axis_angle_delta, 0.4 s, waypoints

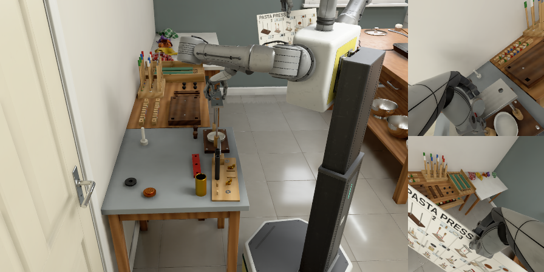R 501 -624 562, -21 10 -97, 88 -41 -23, 0, tips 17 44 133, 26 56 136, 6 56 135, -11 46 60. L 540 10 267, 0 1 -100, -77 -64 -1, 53, tips 13 -16 134, 26 -85 135, 7 -85 135, -11 -47 60. Base. Camera -417 1334 1007, 53 -68 -51, -79 -61 0

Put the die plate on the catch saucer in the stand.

right position: 0.0 0.0 0.1; thumb: -0.1 4.7 -3.1; index: -0.9 -3.2 -2.0; middle: -0.2 -2.3 -1.6; ring: 0.0 0.0 0.0
left position: 0.0 0.1 -1.3; rotation: -0.34 0.62 0.71 0.7; gripper: 3.8; thumb: 0.1 -2.3 -0.4; index: -0.1 1.2 -0.2; middle: -0.1 1.1 -0.3; ring: 0.0 0.1 0.0
base: 0.0 0.0 0.0
